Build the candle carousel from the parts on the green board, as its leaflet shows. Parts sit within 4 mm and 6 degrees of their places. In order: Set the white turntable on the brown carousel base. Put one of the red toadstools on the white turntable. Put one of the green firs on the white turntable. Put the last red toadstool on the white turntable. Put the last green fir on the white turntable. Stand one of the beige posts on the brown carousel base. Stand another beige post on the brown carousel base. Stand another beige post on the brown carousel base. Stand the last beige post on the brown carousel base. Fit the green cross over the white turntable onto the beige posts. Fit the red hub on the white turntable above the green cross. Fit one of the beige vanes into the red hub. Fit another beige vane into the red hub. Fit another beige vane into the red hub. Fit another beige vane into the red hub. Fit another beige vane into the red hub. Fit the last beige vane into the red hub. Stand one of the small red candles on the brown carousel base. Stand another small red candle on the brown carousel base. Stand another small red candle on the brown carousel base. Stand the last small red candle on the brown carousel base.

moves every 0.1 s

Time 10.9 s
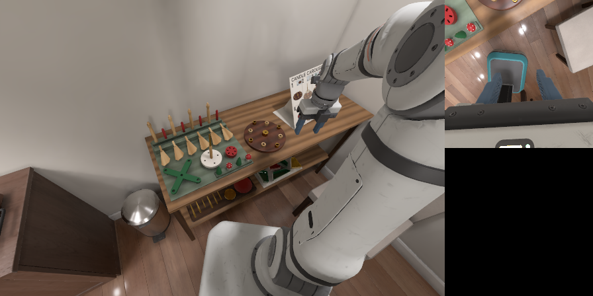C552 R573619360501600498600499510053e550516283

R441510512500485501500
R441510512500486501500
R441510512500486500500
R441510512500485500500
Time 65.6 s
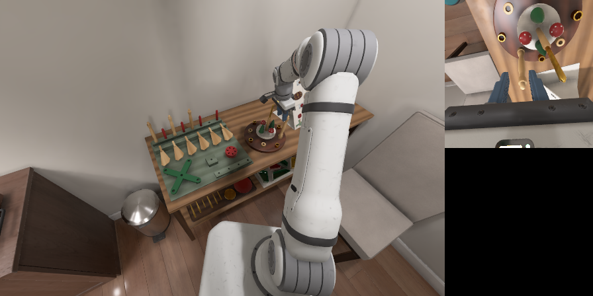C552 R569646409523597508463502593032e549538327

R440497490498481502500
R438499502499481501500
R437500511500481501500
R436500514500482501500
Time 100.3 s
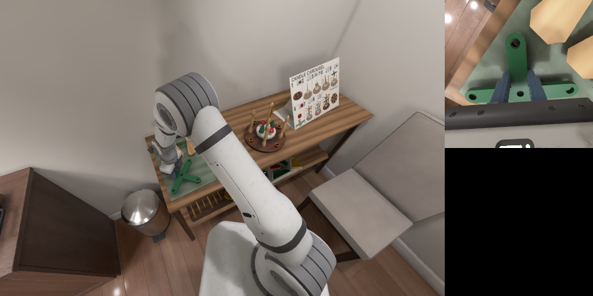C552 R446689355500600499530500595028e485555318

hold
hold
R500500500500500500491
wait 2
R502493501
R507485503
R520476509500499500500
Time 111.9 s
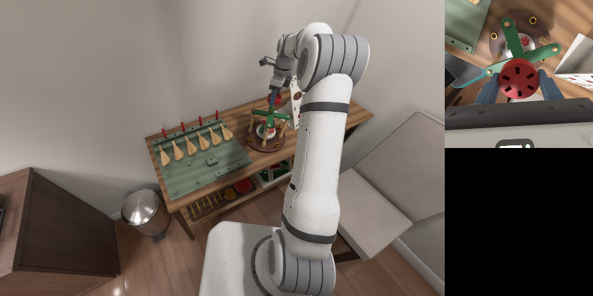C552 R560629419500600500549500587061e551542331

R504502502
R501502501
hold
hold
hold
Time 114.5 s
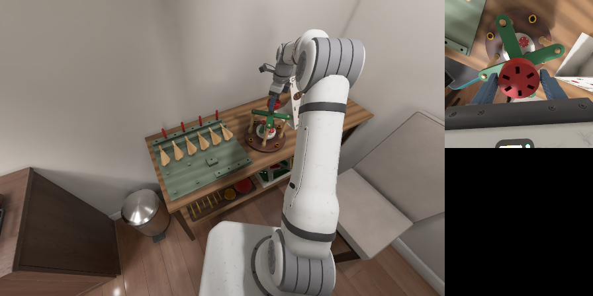C552 R561635420500600500549500587068e551545334

R496482501500498500500
R490482504501493500500
R478488507501485499460
R464495510502476498460
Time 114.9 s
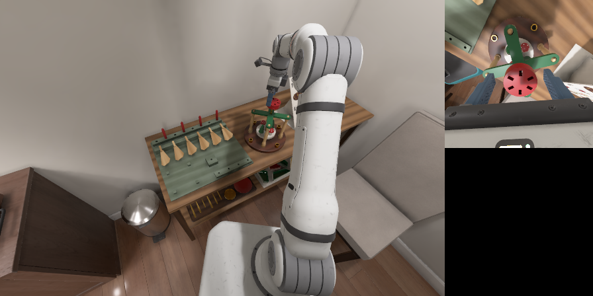C552 R554629422501600501535499593078e549543333

R451502509502469497460
R444508505501467498460
R442514497499468499460
R442518490498470500467
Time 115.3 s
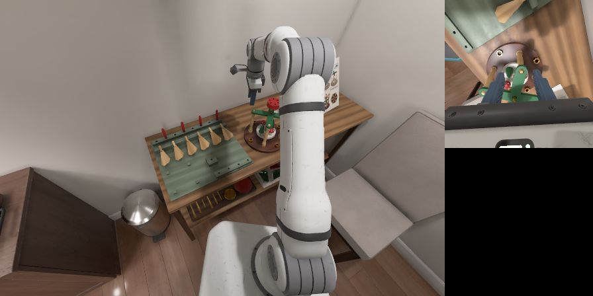C552 R531634422503600502489498599042e539545334

R444520485497471500500
R445521482497473500500
R446522482497473501500
R445521482497473501500
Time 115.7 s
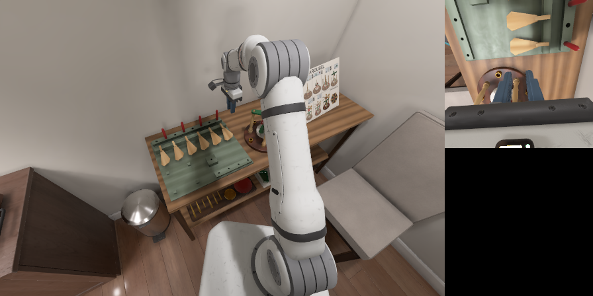C552 R508643415502600499450502587022e528546334

R445521483498473501500
R445521484499472501500
R445520485500472500500
R445520485500472500500
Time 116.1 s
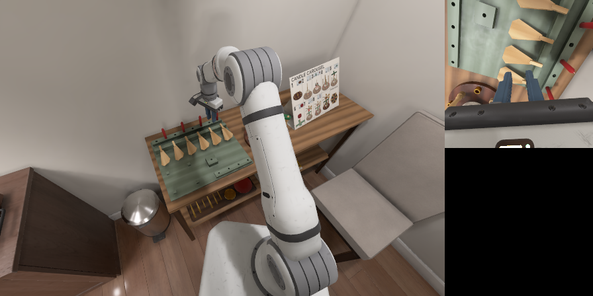C552 R484651408503600498420504560022e516549333

R445521485500473501500
R445521484500473501500
R446521483500473501500
R446521482501473501500
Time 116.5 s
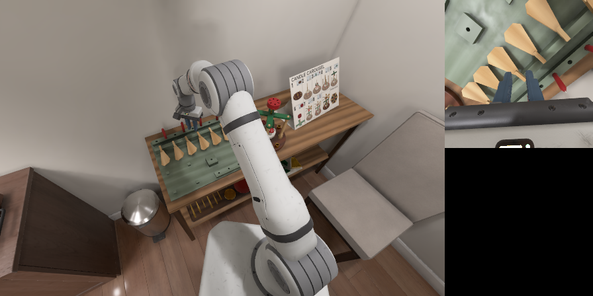C552 R461660401503600499403503524022e503556333

R446521483501472501500
R446521483502472501500
R445521483502472502500
R446521483502473502500
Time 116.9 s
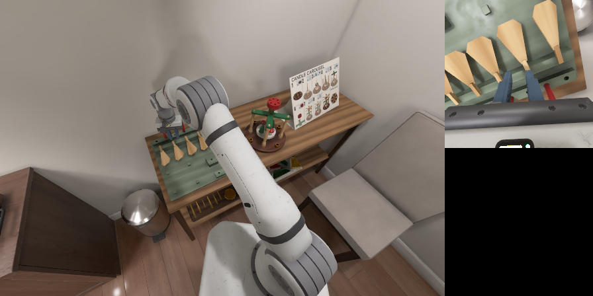C552 R438669394501600502402501482022e490563330

R452520484502475502500
R461519487503479502500
R472515491502485502500
R482512494501491501500
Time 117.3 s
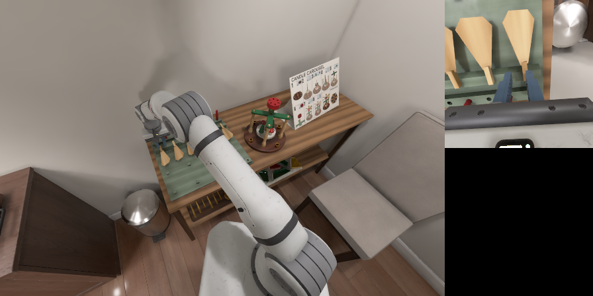C552 R423677389498600505410500456022e481572328

R491509497501496501500
R496506499501498500500
R499503500
hold
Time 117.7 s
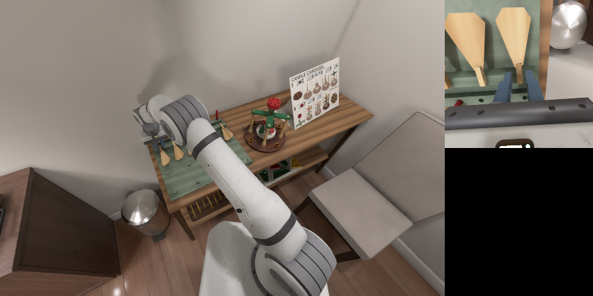C552 R422679389498600506411501454022e479574328

hold
hold
hold
R500504499
R499508499
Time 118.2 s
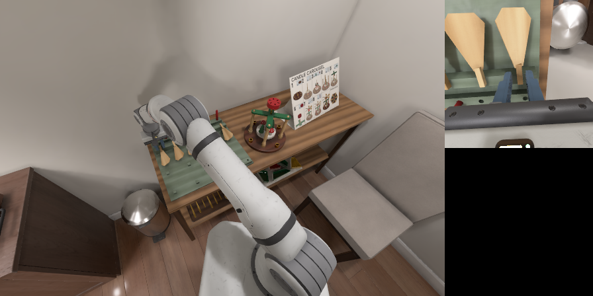C552 R422680388498600506411501454022e479574328

R499510500
R500508501500500500494
R500505500
R500503500
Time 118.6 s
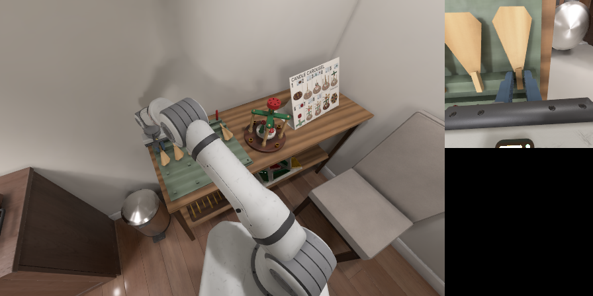C552 R422683388498600506411501454018e478577329

hold
hold
R500499500500500500484
hold
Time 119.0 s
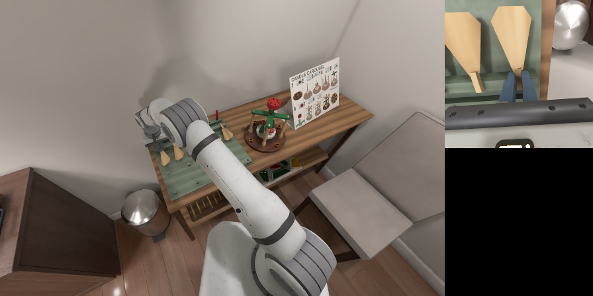C552 R421684389498600506411501454009e478577329

R500500500
hold
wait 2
R500492500
R500483500
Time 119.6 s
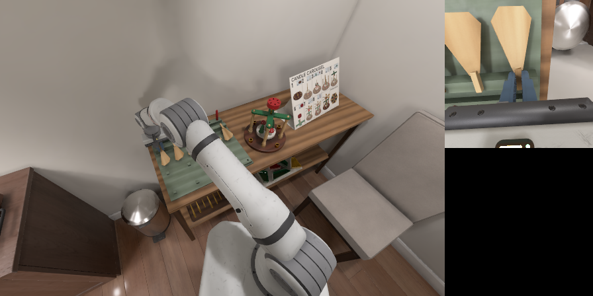C552 R422683388498600506411501454009e478576328

R500474500
R502472500500501500500
R510473503499508500500
R521476507498516500500
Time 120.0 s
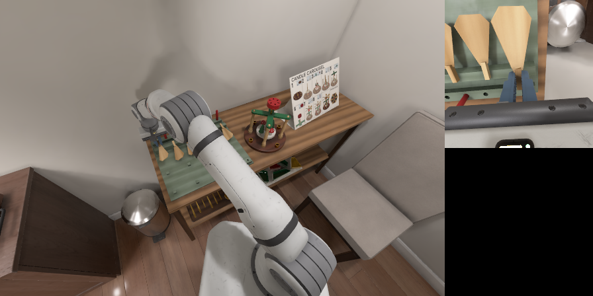C552 R423672389498600506409501458009e481570327

R534477512497527500500
R544478515497535500500
R550478516497538499500
R552478516497539499500
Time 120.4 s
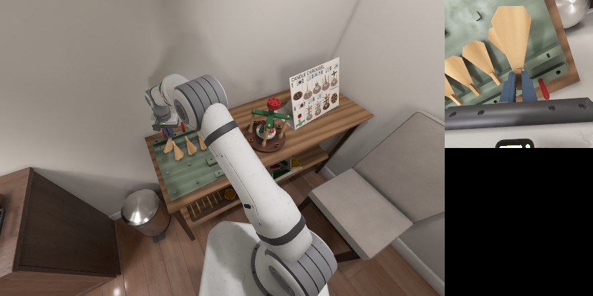C552 R440662395500600502400500503009e491561329

R552478516498540499500
R552478517499540499500
R552478518499540499500
R553478518499540500500
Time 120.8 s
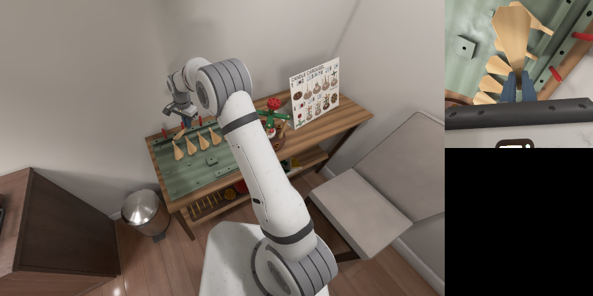C552 R462653402501600500418501558009e503553331

R554478518499540500500
R554478517500540499500
R554479517500540499500
R553479517499539499500
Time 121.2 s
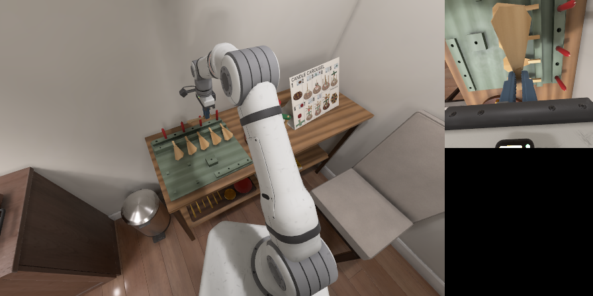C552 R485644410501600499464501593009e516548332

R554479517499539499500
R553479516499540499500
R553479515500540499500
R553479516500540500500
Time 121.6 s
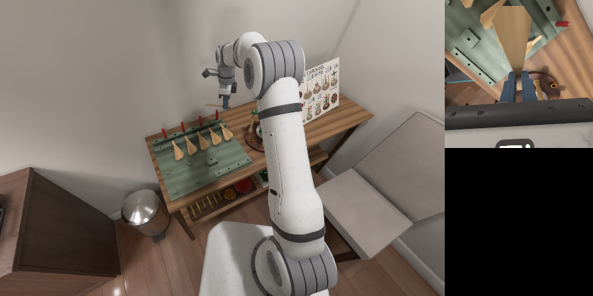C552 R507635417501600497522502598009e527546333

R553480516500540500500
R554480515499540500500
R554482514499540500500
R555484513500539499500
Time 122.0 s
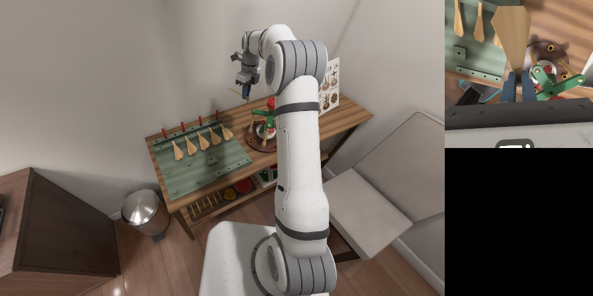C552 R530627423498600497572503569009e538546335

R555488511501539498500
R554491510501538498500
R547495507501533499500
R538498505501527499500
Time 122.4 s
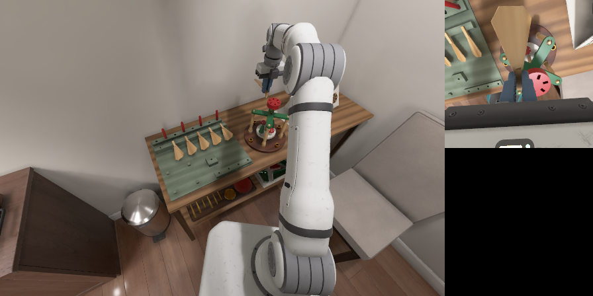C552 R552623428499600498598501522009e547549337

R526501503501519499500
R517503501500512499500
R509503501500506499500
R504503501500503500500
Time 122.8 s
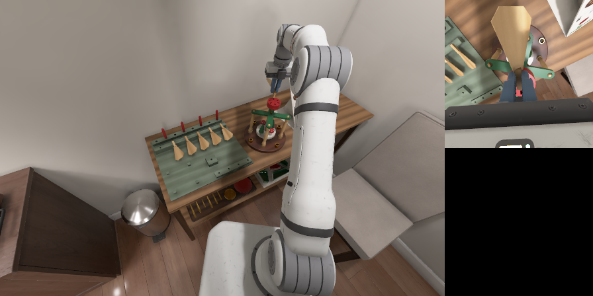C552 R560624429500600499600500501009e551550338

R501501500
hold
hold
hold
R500501500
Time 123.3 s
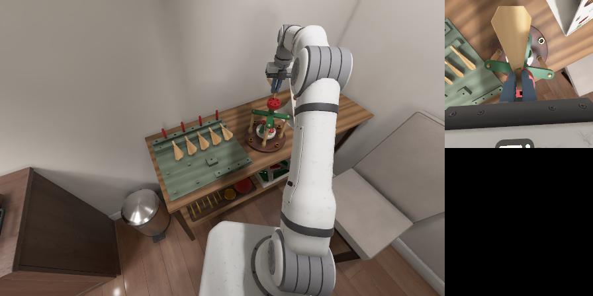C552 R561624429500600499600500500009e551550338

R500503500
R500505500
R500505500
R500505500
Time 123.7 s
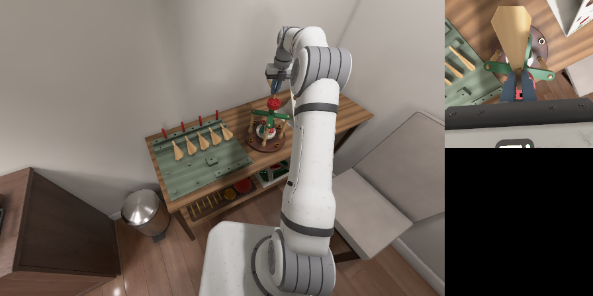C552 R561626429500600499600500501009e551551339

R500505499
R500506499
R500506500
R500506500
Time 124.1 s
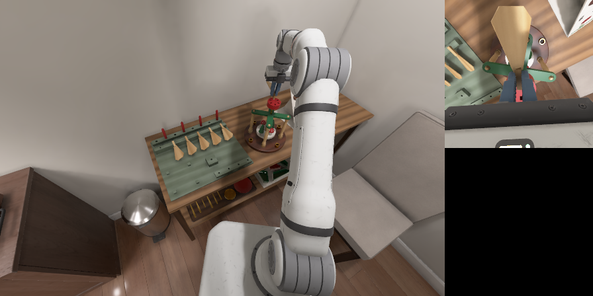C552 R561628429500600499600500501009e552551339

R500505500
R500504500
hold
hold
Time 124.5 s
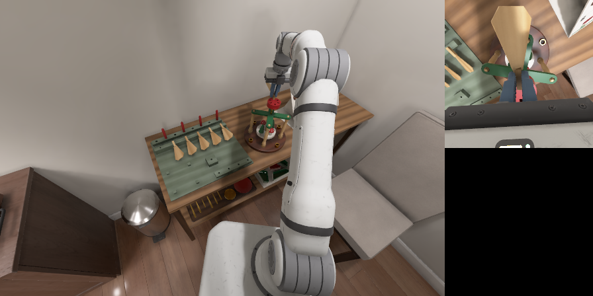C552 R561630429500600499600500501009e552552340

R500500499500500500510
R500500499501500500507
hold
hold
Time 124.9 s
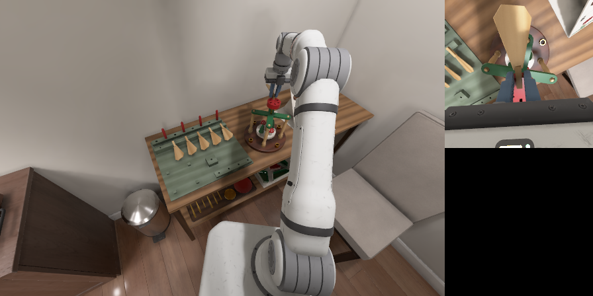C552 R561630429500600500600500501016e552551339

R500499500500500500506
R499493501
R496487502501499500500
R485487505503496500500
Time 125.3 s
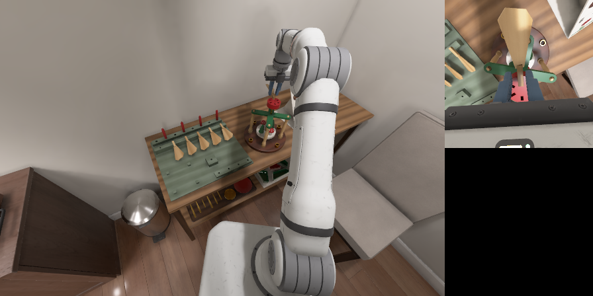C552 R560628429500600500600500501022e551550339

R472494509504493501500
R461509510504491501500
R456523509503490500500
R455535504500490500500
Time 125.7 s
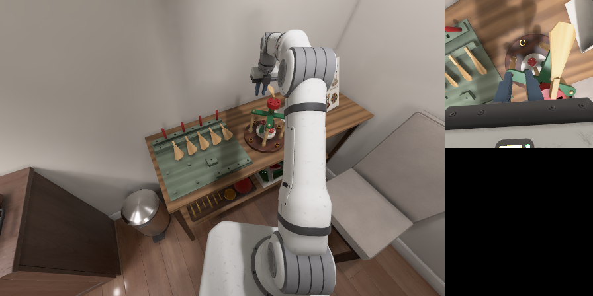C552 R543632433499600505599500515022e545551340

R456542501498490500500
R457545499499490500500
R457544498500490500500
R456543497501491500500
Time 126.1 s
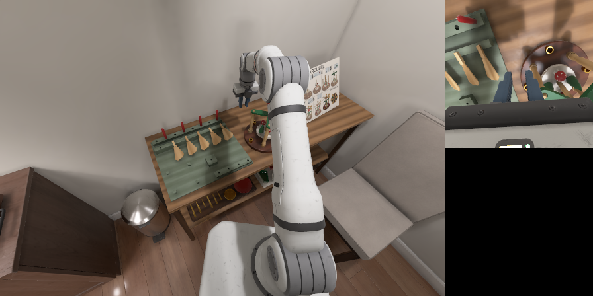C552 R525651433498600503596501529022e536558344

R456543496501491501500
R457544495501491501500
R459542494501491500500
R465537495501492500500
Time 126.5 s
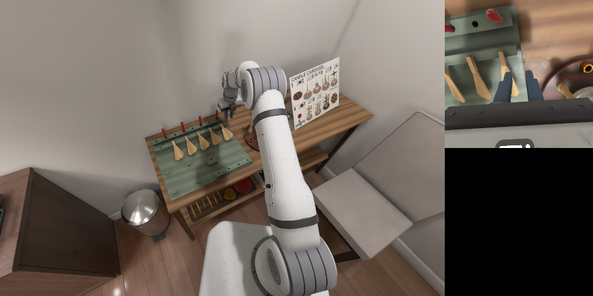C552 R507670430498600504591500541022e526566348

R472530496501494500500
R483522498501496500500
R490515499
R496509500
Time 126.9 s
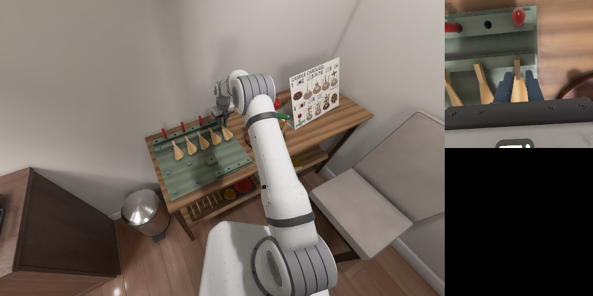C552 R500678430498600505589500546022e521572350

R499505500
hold
hold
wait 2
R500500500
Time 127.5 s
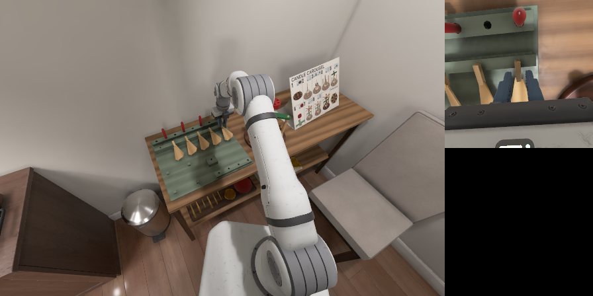C552 R500679430498600505589500546022e521572350

R500502500
R500506500
R500509501
R499509501
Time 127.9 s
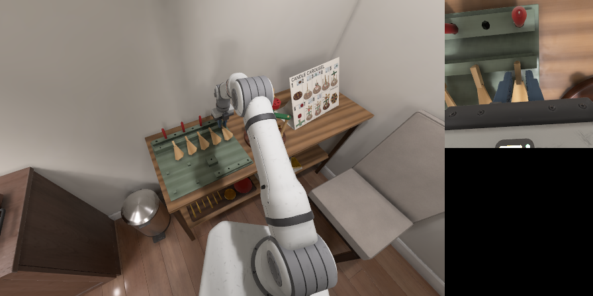C552 R500682430498600505589500546022e521574351

R500507500500499500494
R500504500
R500502500
hold
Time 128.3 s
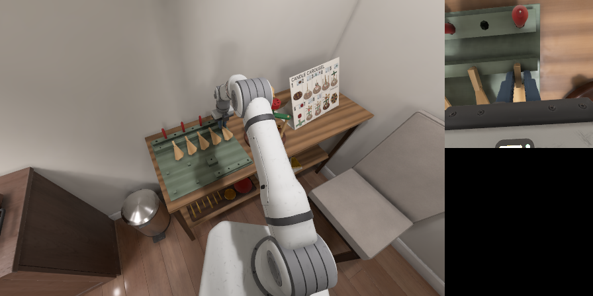C552 R500684430497600505588500547016e521575351

R500500499500500500484
hold
R500500500
hold
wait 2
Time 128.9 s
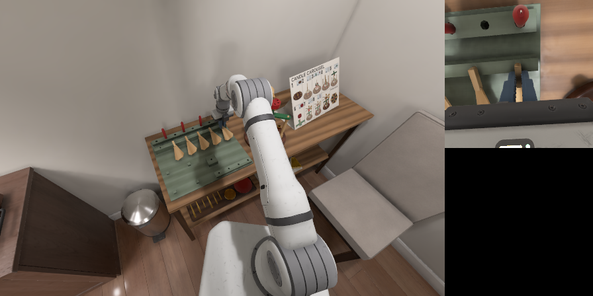C552 R500684430497600505588500547009e521576351

R500492500
R500483500
R500475500
R502471499500501500500
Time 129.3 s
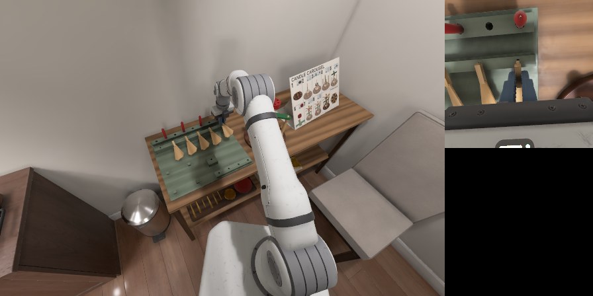C552 R500676430497600505589500546009e521572350

R509468496499502500500
R518465493498504499500
R529461489497507499500
R538459486496508499500
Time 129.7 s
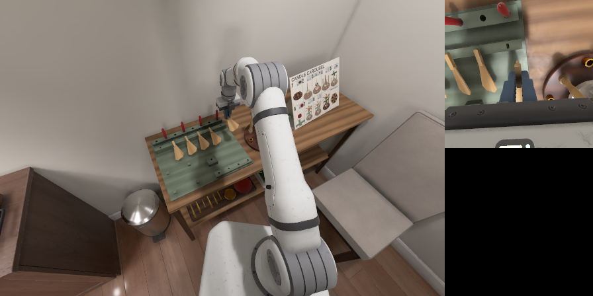C552 R509661427499600502592500540009e525562345

R542457485497509499500
R543457484498510499500
R542458484498510499500
R543459484499510500500
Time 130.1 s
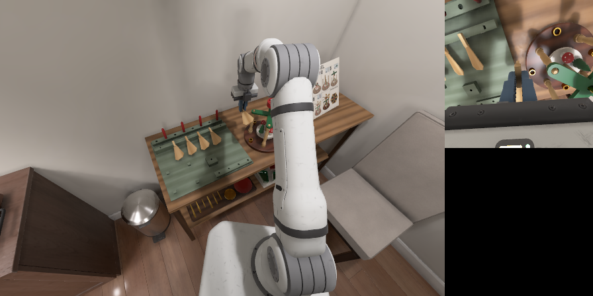C552 R525646421500600500596500528009e535549337

R543459485499509500500
R543458485500509500500
R544462485500510500500
R545468485500511501500
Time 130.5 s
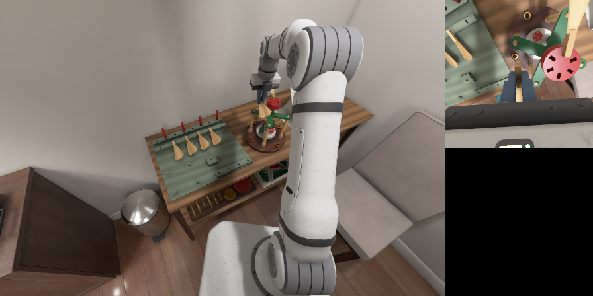C552 R546627414499600500599501512009e544538328

R543479488500510500500
R537490491499508499500
R526499495499505498500
R517503498499503499500
